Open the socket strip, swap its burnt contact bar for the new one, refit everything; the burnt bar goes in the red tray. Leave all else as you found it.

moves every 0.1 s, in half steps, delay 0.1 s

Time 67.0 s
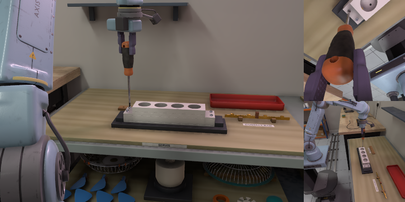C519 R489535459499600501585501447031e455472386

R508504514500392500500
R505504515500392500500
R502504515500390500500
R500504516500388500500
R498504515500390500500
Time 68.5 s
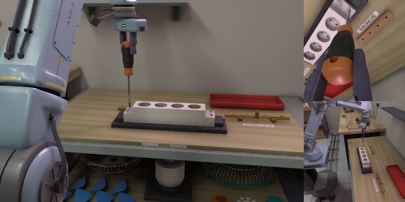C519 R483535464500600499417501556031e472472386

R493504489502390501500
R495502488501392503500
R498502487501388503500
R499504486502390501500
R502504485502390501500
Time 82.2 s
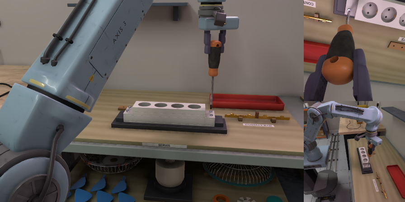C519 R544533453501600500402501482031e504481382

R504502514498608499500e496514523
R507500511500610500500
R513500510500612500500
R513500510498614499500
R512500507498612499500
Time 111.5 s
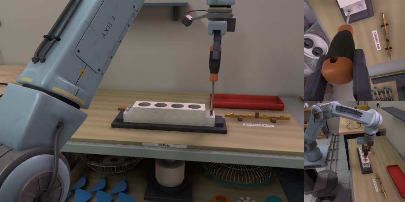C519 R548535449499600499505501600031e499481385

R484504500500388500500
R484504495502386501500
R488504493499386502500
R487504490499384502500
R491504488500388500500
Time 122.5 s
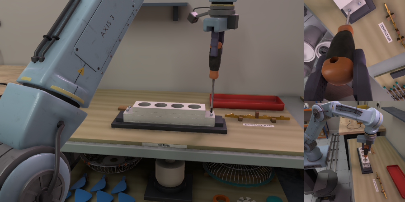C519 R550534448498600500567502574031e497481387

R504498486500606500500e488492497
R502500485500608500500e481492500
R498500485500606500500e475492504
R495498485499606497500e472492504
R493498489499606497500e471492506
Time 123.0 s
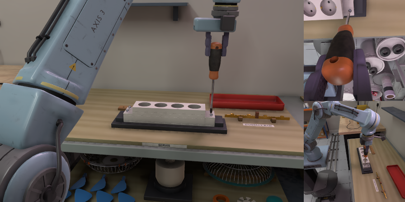C519 R550534444498600502598502482031e491479387

R490500489500608500500
R489500491500610500500
R488500493500600500500
R490506497500562500500
R497512498500522500500
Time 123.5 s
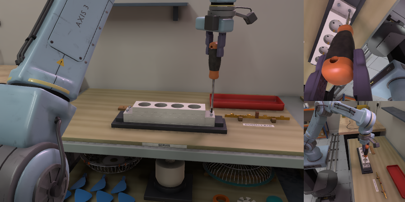C519 R548534441500600503542502409031e484479390

R500510500
hold
hold
R505502503500454500500
R511504504500408500500
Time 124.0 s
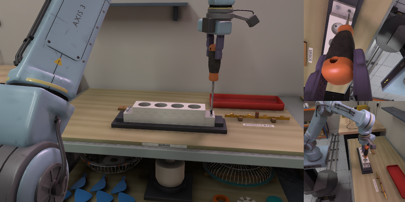C519 R547535441500600502542502409031e484479390

R514504508500394500500
R512504512500390500500
R509504512500390500500
R508504514502390501500
R505504515501392503500
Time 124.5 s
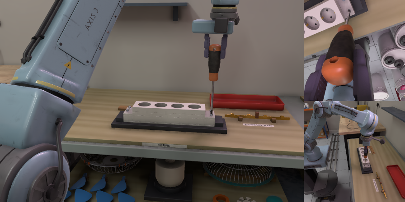C519 R550535444499600502599501487031e493480388

R500504516500392500500
R495504516502392501500
R494504515502390501500
R492504514501390503500
R488504512501390503500
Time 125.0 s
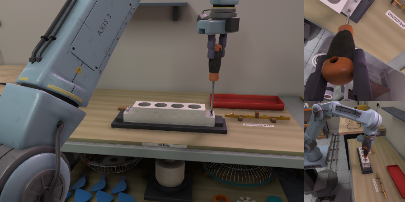C519 R550535448498600500563501577031e498482387

R488504509499388502500e517500487
R485504505502384501500
R485504502501386503500
R484504500499388502500
R484504495500384500500
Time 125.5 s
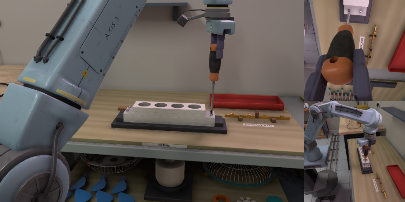C519 R546535449500600498464502593031e500480383

R487504490501386503500
R487504490499386502500
R491504488499386502500
R493504484499390502500
R498504485499392502500
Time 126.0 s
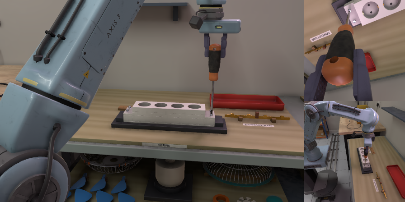C519 R543535447502600499403502524031e501477378

R499504486500394500500
R504504486499394502500e521498473
R506502485499396502500
R510502487499396502500
R511504490500398500500
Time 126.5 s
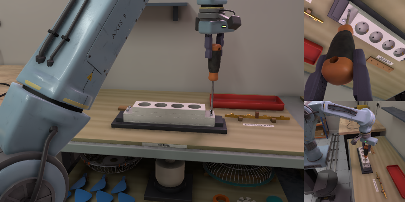C519 R543535443502600501435502424031e506476370

R512504491500402500500
R513504494500398500500
R514504496500400500500
R514502499500406500500
R510496499502442501500
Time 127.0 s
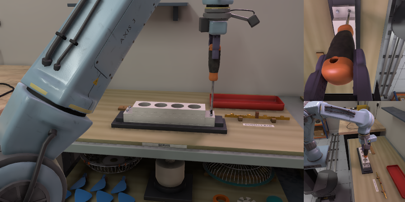C519 R546535441501600502522502402031e512478367

R504488500500486500500
R495488501500538500500
R487494502500578500500e485492502
R487498502500596500500e484492504
R488498505500598500500
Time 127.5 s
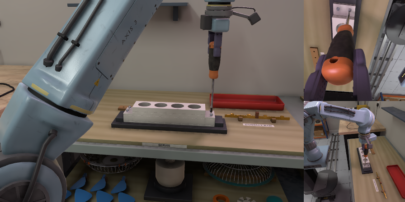C519 R546533441501600502500502400031e510477367

R487500506498600499500
R490500508498600499500
R491500511501602498500
R495500513501604498500
R496498514498602499500
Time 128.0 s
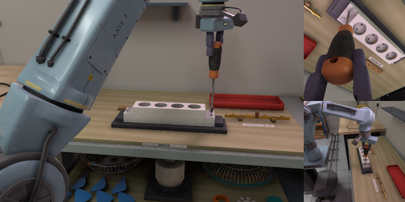C519 R543533443502600501418502443031e504476372

R498500515500602500500
R501500514500606500500
R505500512500608500500
R508502514498608499500e499514525
R510500511498612499500
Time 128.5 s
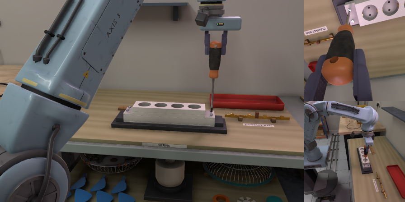C519 R543533447501600499408502538031e501478379

R514500508500614500500
R515500506500612500500
R517500503500614500500
R513500501500612500500
R514498496500610500500
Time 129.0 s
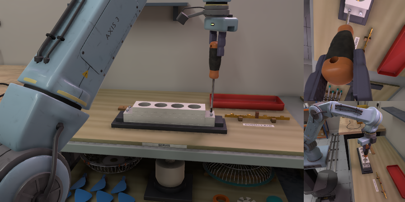C519 R547533449499600499490501600031e500481385

R513500494500610500500
R512502491500610500500
R510500487500608500500
R506500485500608500500
R504500486498608499500e487492499
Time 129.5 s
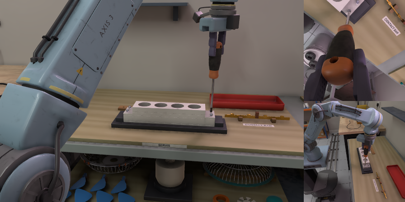C519 R550534447498600500581502559031e496481387

R501500487498608499500
R499500486500606500500
R495498485500606500500
R492498486500608500500
R490500489501606498500
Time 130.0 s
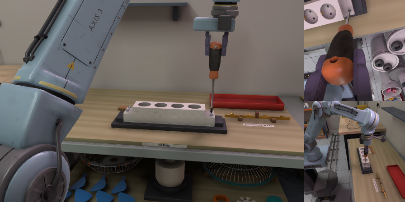C519 R550534443498600502593502462031e490479388

R486500492501608498500
R487500495500602500500
R492506498500562500500
R497512498
R499510497500502500500
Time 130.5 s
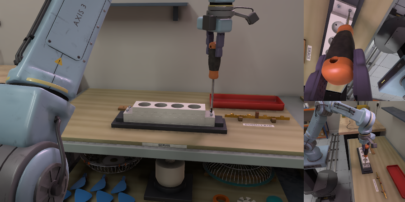C519 R547535441500600503539502408031e483478390

R500504500500500500500
hold
hold
R507502504500454500500
R512502507500410500500
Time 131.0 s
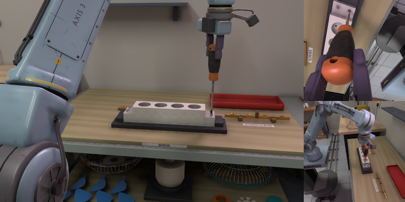C519 R548535441500600502551502414031e485478390

R514504508500394500500
R510504511502392501500
R509504512502390501500
R507504516500390500500
R504504516500392500500
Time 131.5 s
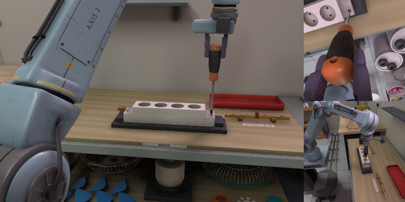C519 R550535444499600501600501497031e493480387

R500504516501392503500
R498504515502390501500
R494504515502390501500
R492504514502392501500
R488504512501388503500
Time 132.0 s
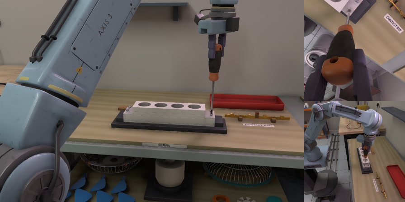C519 R550535448499600499555501583031e498481386

R487504511501386503500
R484504507502384501500
R483504501502388501500
R484504500502386501500
R485504498499384502500
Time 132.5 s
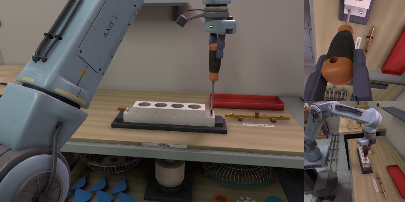C519 R546535449500600499455501589031e500480383

R485504494499384502500
R488502488501386503500e513488470
R492502486501388503500e516490470
R495502485501390503500e515492471
R495504485500392500500
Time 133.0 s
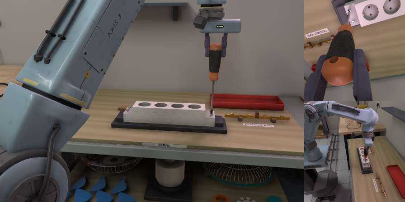C519 R543535446502600500400502504031e502477376

R499504486500394500500
R504502486499396502500
R505502487499396502500
R507502488500398500500
R511502490500400500500
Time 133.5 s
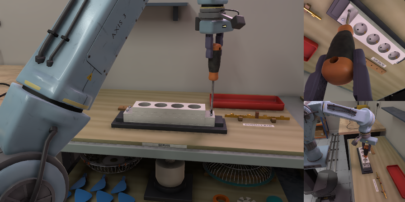C519 R543535443502600501442502418031e506476370

R512502491499400502500
R513502494502402501500
R514502496502402501500e531512486
R514502499500410500500
R509496501500444500500
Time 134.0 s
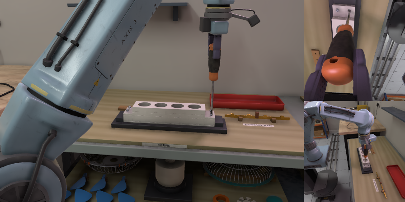C519 R547535441501600502530502405031e512478367

R503488499500486500500
R495488501500538500500
R490494501500578500500
R486498504500596500500
R486498504500600500500
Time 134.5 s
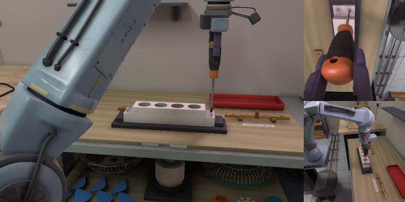C519 R546533441501600502499502400031e510477367

R487500506500598500500
R489500510498600499500
R491500511498602499500
R495500513501602498500
R496498514501604498500e492504518
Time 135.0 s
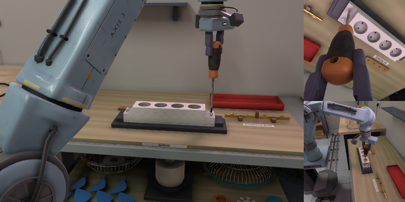C519 R543533444502600501412502452031e503476373

R498500515498602499500
R504500514499606502500
R505500515500606500500
R508500514498610499500
R509502512498612499500
